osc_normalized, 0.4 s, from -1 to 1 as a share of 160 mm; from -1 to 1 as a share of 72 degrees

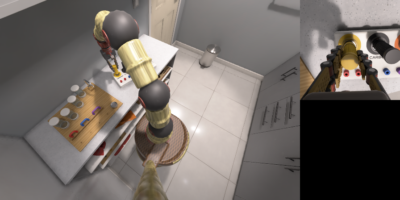R 617 -234 127, -1 -1 -100, -32 -95 1, 30. Base. Camera 13 136 795, 25 -38 -89, -83 -55 0

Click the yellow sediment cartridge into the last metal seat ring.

[-0.004, -0.002, -0.043, 0.000, 0.000, 0.000, 0.67, 0.000, 0.000, 0.000]
